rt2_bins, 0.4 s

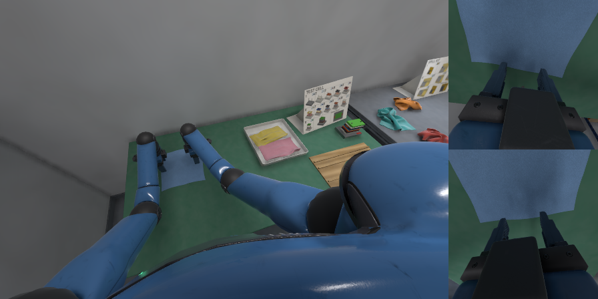R 603 -5 872, 0 0 -100, 100 0 0, 62. L 605 183 873, 0 0 -100, -100 1 0, 61. Base. Head -17 54. Camera 100 -25 1613, 55 -17 -81, -30 -95 0

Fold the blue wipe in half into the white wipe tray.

0 128 128 128 128 128 128 87 128 128 128 128 128 128 89 128 128 128 128 128
